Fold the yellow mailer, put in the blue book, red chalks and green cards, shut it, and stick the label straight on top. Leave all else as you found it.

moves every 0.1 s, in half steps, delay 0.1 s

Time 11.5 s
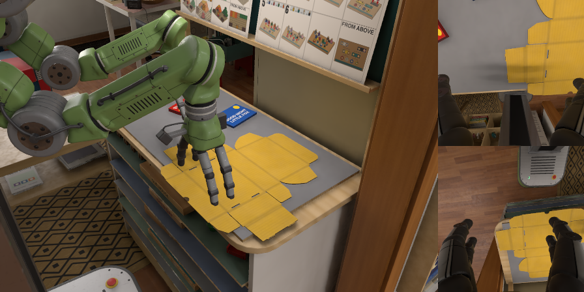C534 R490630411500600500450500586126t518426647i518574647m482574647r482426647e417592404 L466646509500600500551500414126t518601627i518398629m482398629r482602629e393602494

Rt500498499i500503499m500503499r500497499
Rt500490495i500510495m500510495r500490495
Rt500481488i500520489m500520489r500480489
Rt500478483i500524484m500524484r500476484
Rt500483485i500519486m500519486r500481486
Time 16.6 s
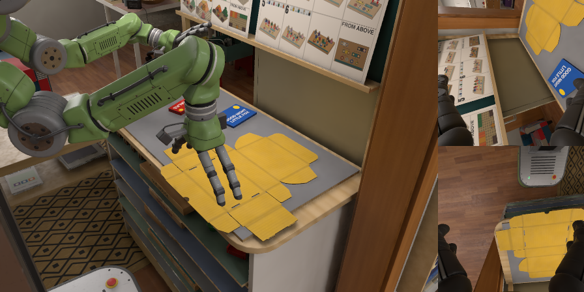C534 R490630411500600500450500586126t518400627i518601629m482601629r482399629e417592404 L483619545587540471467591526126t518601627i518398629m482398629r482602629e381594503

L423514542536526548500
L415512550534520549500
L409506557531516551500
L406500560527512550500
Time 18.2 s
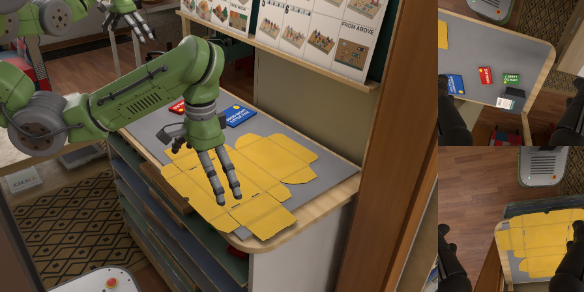C534 R489630411500600500450500586126t518400627i518601629m482601629r482399629e417592404 L419612580501600500423501564126t518601627i518398629m482398629r482602629e384575516

L494496500
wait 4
L499498498
L497498497
hold
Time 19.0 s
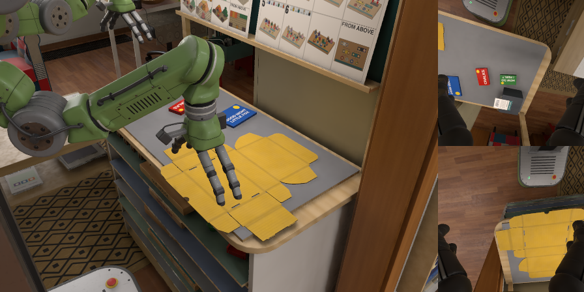C534 R489630411500600500450500586126t518400627i518601629m482601629r482399629e417592404 L418612580500600500423500564126t518601627i518398629m482398629r482602629e384574516

hold
hold
B500495497
B501483491
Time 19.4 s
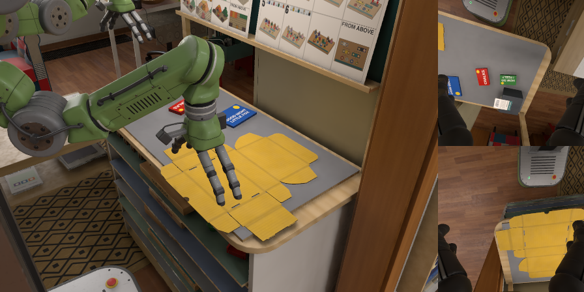C534 R489630411500600500450500586126t518400627i518601629m482601629r482399629e417592403 L418612580500600499423500564126t518601627i518398629m482398629r482602629e384574515

B501468484
B502455478
B502448475
B502447474
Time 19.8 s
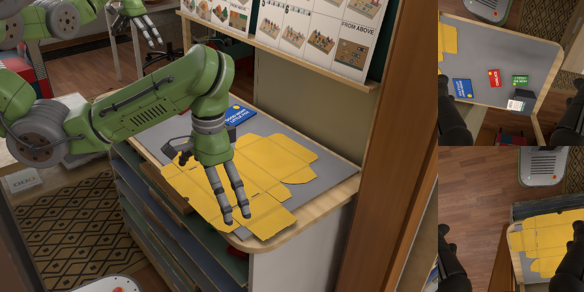C534 R497630390500600500455500589126t518400627i518601629m482601629r482399629e425592387 L436612563500600499427501568126t518601627i518398629m482398629r482602629e398574500

B501453477
B501464482
B500479489
hold
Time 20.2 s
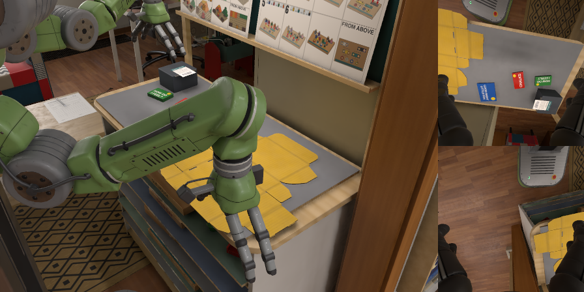C534 R503630368500600501460499592126t518400627i518601629m482601629r482399629e429592371 L451611544499600500431499572126t518601627i518398629m482398629r482602629e409574486

hold
hold
hold
L505494489502500501500
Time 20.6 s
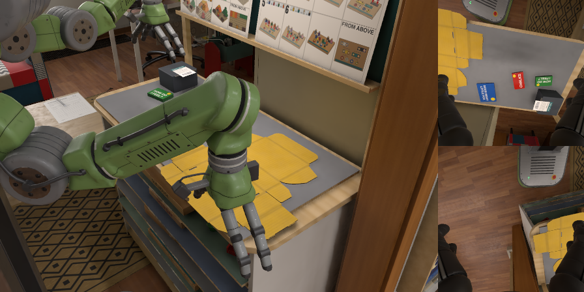C534 R502629371500600500460500592126t518400627i518601629m482601629r482399629e429592371 L450612547500600499431501572126t518601627i518398629m482398629r482602629e409574486

L503494488
hold
hold
hold
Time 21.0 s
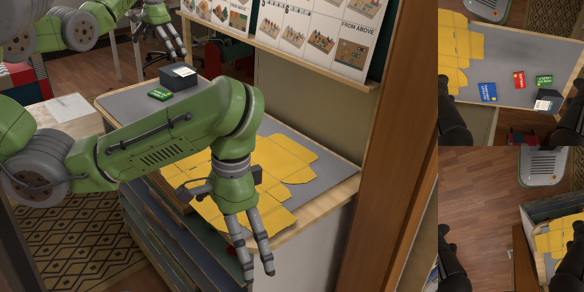C534 R502630369500600500460500592126t518400627i518601629m482601629r482399629e429592371 L451612545500600500431500572126t518601627i518398629m482398629r482602629e409574486

hold
hold
R499506498e500506500 L499506498e500506500
R499520496e500520500 L499518496e500520500
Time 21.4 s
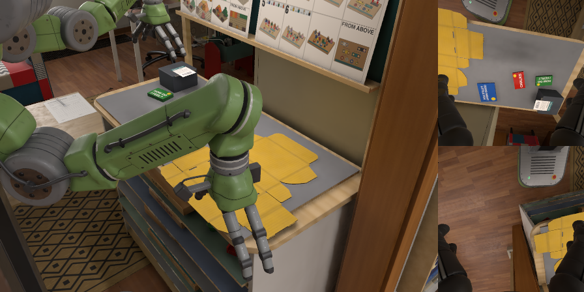C534 R502630370500600500460500592126t518400627i518601629m482601629r482399629e429593371 L450612546500600500431500572126t518601627i518398629m482398629r482602629e409574486

R499534498e500536500 L499532496e500536500
R498546499e500546500 L499544498e500546500
R498556499e500552500 L498554499e500554500
R498558499e500554500 L498556501e500554500
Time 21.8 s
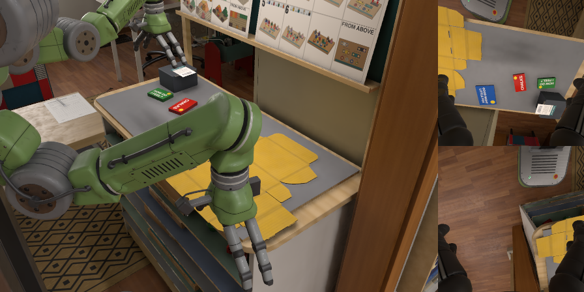C534 R502640370500600500460500592126t518400627i518601629m482601629r482399629e429602371 L451622546500600500431500572126t518601627i518398629m482398629r482602629e409584486

R498550499e500550500 L498548499e500548500
R499544498e500546500 L499544498e500546500
R499544498e500544500 L499544498e500546500
R499542498e500544500 L498542499e500544500
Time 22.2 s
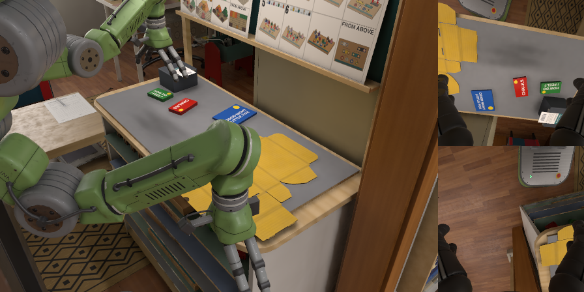C534 R502650370500600500460500592126t518400627i518601629m482601629r482399629e429612371 L451632546500600500431500572126t518601627i518398629m482398629r482602629e409594486

R498542499e502544501 L498542499e500542500
R498542499e502544501 L498542499e500542500
R498536499e502540501 L499536498e500540500
R501522498e504528499 L499522498e501530502
